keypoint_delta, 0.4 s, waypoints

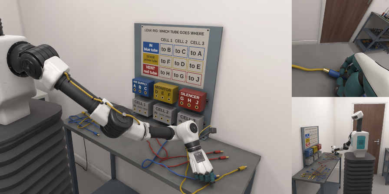R 264 636 708, 27 96 4, 16 0 -99, 0, tips 18 36 106, 20 55 108, 7 45 63, -10 43 56, -22 42 51. Base. Camera 636, 0 36 93, 100 -1 0

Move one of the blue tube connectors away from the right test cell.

R498505501502500501502500501t501510495i501491495m500500500r500500499l500500500 B500500500
